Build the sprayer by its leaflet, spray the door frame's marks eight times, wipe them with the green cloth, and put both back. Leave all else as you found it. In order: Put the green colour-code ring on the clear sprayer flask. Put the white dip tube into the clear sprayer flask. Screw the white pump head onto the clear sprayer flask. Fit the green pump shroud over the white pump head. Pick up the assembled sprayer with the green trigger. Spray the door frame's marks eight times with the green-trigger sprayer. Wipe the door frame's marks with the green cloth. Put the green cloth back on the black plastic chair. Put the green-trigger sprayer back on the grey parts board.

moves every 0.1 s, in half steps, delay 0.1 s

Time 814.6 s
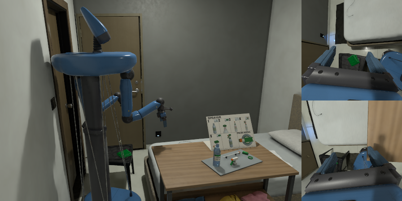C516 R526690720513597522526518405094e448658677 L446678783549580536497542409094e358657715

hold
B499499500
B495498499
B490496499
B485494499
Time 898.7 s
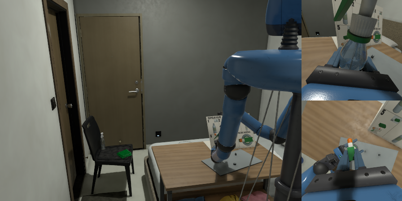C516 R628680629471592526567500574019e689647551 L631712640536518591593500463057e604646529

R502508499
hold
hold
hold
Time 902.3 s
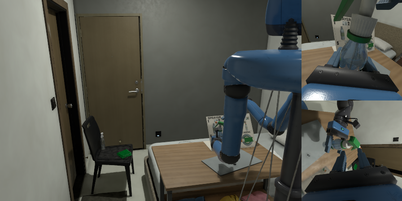C516 R634652631421557478444418488036e696641568 L630685635539517590592500460057e601651506

R500474493550452540500 L498460491
R498476491552456544500 L498460491502502499500
R497478490553458545500 L498460494
R497482490554462547500 L498464494
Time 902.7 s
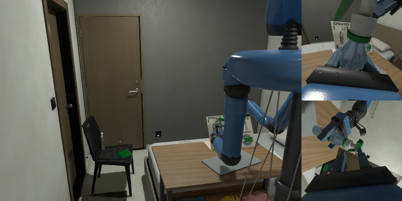C516 R634646629415541468484420442036e697640571 L630676633540517590591500459057e601651502

R498482491556464548500 L498466494500502500500
R498486491555468551500 L499470496
R498488491554472552500 L499472496
R500492493554476552500 L499474496
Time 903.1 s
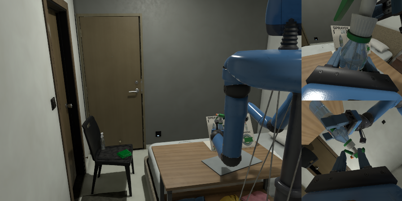C516 R633643627412526459523448418036e697639573 L629670632541517590591500458057e600651500

R500494493551480549500 L499478496
R500496493537486537500 L499484496
R499496496523492525500 L500488497500502500500
R499496498511498512500
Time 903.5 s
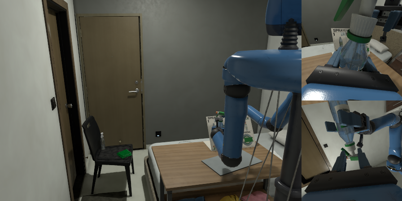C516 R633642626413510452547495412036e697638575 L629665631541517590591500458057e600651499

R499498498505500504500 L500496500
hold
hold
hold
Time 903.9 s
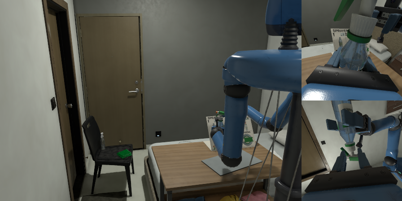C516 R633641626413509452548500412036e697638575 L629664631542517589591500458057e600651499

B500502500
B501508501
R499498498 L499498498 B501516503
B502524505
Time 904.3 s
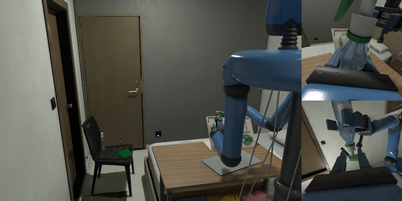C516 R631641625413508452548500412036e696638575 L627664631541517589591501458057e599651499

B502532506
B503540508
B503547509
B504552509
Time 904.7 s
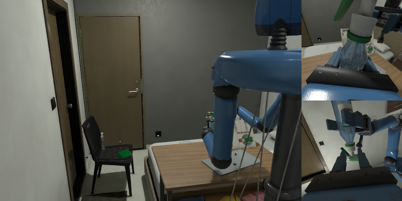C516 R613641622414509450550500413036e681638573 L609664627540517590592500460057e586651495

B504556510
B504559511
B504562512
B504563512
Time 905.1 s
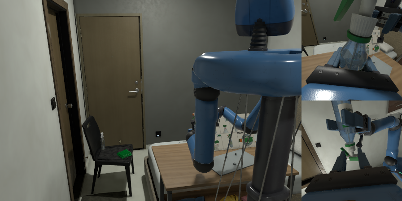C516 R584641615415509448553500415036e654638569 L580664621537517591593500463057e562651488

B504562512
B504561511
B504559511
B504556511
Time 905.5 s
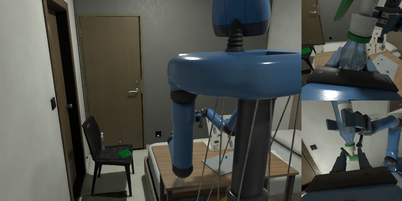C516 R552641607417509445556500417036e625638563 L548664612534517593594500466057e535651479

B504552510
B503546508
B503539507
B503532506
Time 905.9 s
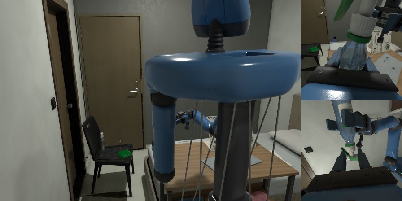C516 R527641600419509442558500419036e600638558 L523664605531517594595500469057e513651471

B502524505
B501516503
B500508502
B501505501
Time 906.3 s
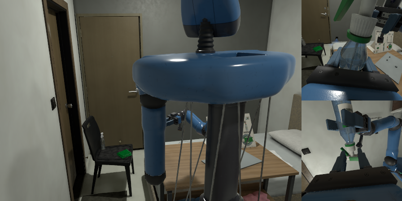C516 R516641596420509441559500419036e588638555 L512664602530517594595500470057e502651467

B502510502
B504520503
B506529505
B508538507
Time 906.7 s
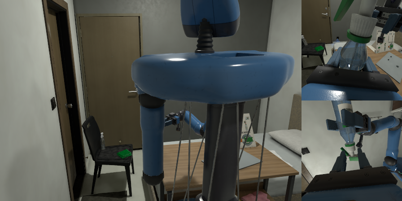C516 R512641596420508441560500420036e583638554 L507664601529517594596501471057e497651466

B510546509
B511553510
B512557511
B512561511
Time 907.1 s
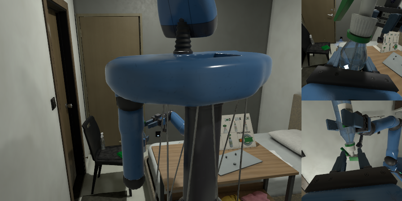C516 R485641590422509438562500421036e561638551 L481664595526517595596500473057e478651460

B513564512
B513567512
B513567512
B513565512
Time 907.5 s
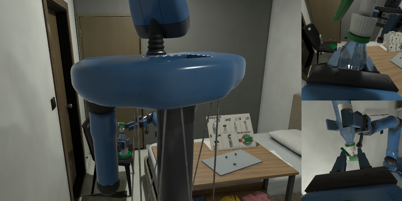C516 R453641581424509436565500424036e530638545 L448664586523517596597500477057e450651452

B513562512
B512559511
B511554510
B510547509
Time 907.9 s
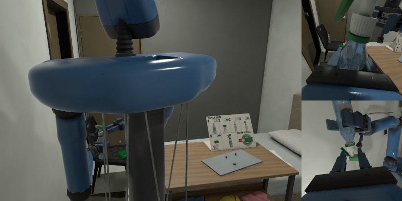C516 R421641572426509433567500426036e500638538 L416664576519517597598500480057e423651442

B508539508
B506532506
B504523504
B503513503
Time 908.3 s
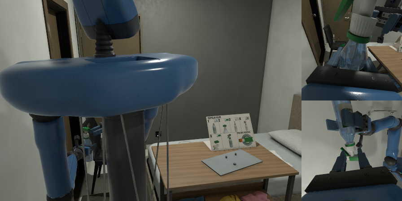C516 R402641565428509431569500428036e480638533 L397664570517517597598500482057e406651435

hold
B502500500
B504498500
B507497501
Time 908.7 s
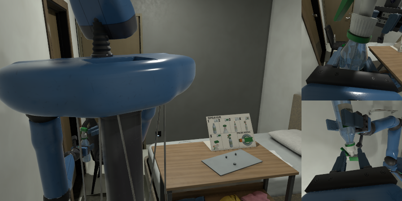C516 R401641565428509431569500428036e476638533 L396664570517517597598500483057e403651434

B510495502
B513495502
B515494503
B517492503
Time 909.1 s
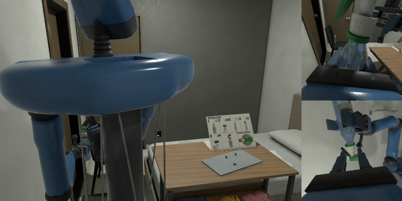C516 R400641569428509431569500428036e475638537 L394664573516517597599500483057e402651439

B520491503
B522490504
B524489505
B526488505
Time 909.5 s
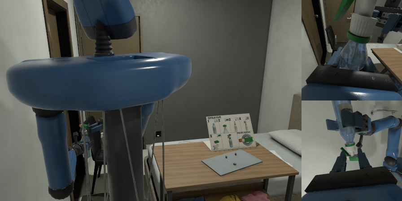C516 R397641579429509430570500429036e473638547 L392664583515517597599500485057e401651447

B528488505
B530487505
B532486505
B533486506
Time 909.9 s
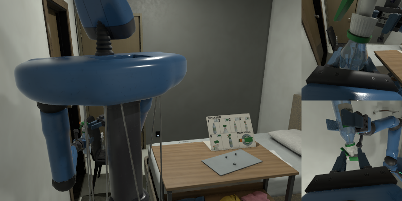C516 R393641592430509429571500430036e470638560 L388664596514517598599500486057e400651460

B534485506
B535484506
B537484506
B537484507
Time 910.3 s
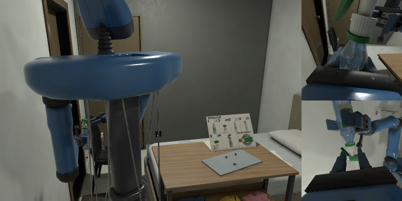C516 R390641605432509428573500431036e466638577 L384664610512517598599500488057e398651475

B537484507
B537483507
B538483506
B538483506
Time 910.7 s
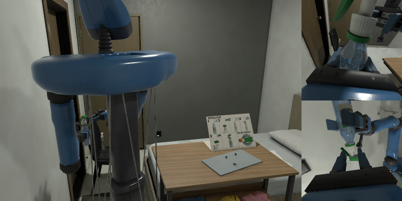C516 R384641622433509426574500433036e462638595 L379664626510517598599500490057e395651492

B538484507
R500500500 B537484507
B536484506
B535484506
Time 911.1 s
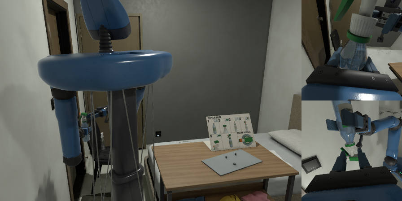C516 R378641640435509425576500434036e456638613 L372664644508517598600500492057e392651508

B535485506
B534486506
B532486506
B530486506
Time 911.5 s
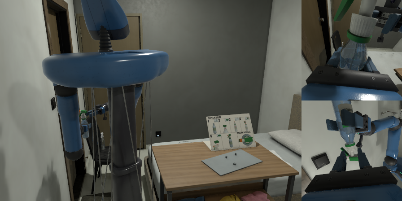C516 R372641655436509424577500436036e451638629 L367664659506517598600500494057e389651524

B528487505
B527488504
B525489504
B523490504
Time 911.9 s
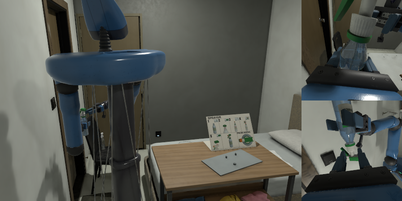C516 R368641668437509423578500437036e447638643 L362664671505517598600500495057e386651537

B520491504
B518492503
B516493503
B513495503
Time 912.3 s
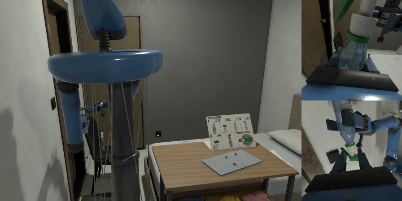C516 R364641676438509422578500438036e444638653 L359664680504517598600500496057e384651546

B510496502
B508496501
B505497501
hold
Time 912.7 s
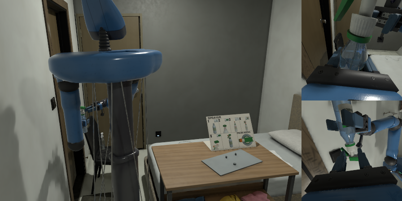C516 R363641680439509422579500438036e442638658 L357664683503517598600500497057e383651551

hold
hold
hold
hold
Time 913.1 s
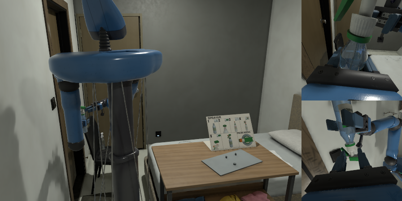C516 R363641680439509422579500438036e442638659 L357664684503517599600500497057e383651551

hold
R501500502500500500540
R500500500500500500540
R500498497500500500540
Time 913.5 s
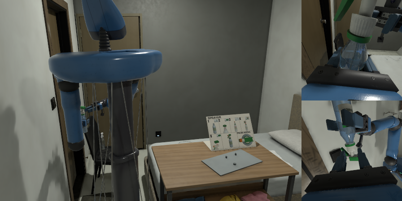C516 R363641680439509422579500438036e442638659 L357664684503517598600500497057e383651551

R500498497500500500540
R502500499500500500540
R500500500500500500539
hold
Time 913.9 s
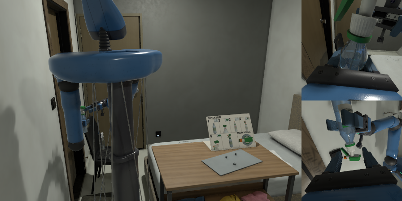C516 R363641680439509422579500438063e442638659 L357664684503517599600500497057e383651551

hold
hold
hold
hold
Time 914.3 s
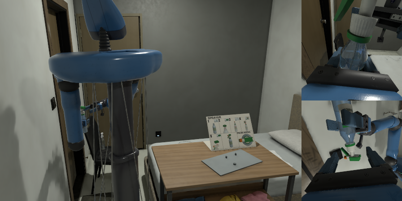C516 R363641680439509422579500438088e442638659 L357664684503517599600500497057e383651551

R488502491 L498500501
R470508480500498500500 L496504505500498500500
R464510472 L495506506
R466510471500498500500 L495508506500498500500
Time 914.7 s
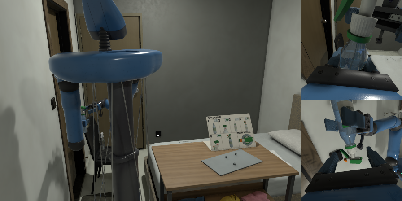C516 R358643677439509421579500439088e440637658 L356665684502517599600500498057e383651551

R469512471 L495506506
R470510473501498502500 L495506506499498498500
R493506480 L498504504
R521502492500500500500
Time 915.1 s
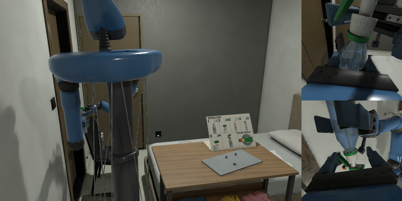C516 R352645671441509420580500441088e437637656 L355667686501517598600500499057e382651553

R536500498 L500500500
R537498500
R517498500
R487498500 L497500500
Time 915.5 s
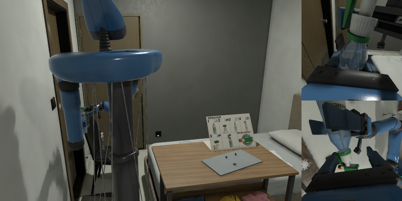C516 R358645671440509420580500440089e441640654 L356667686501517599600501499057e382651553

R470476500 L494478499
R466448498 L496448501499500498500
R478432497 L497428502
R493428498 L498424501
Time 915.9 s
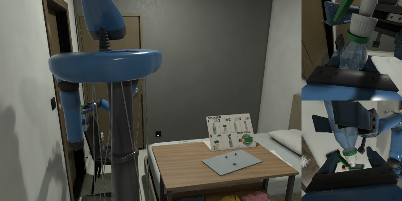C516 R351638671440509420580500440088e438638656 L355660686501517598600500499057e382651553

R500424500 L502424499
R502424499 L502426499
R512448499 L500448500
R527480500 L500478500
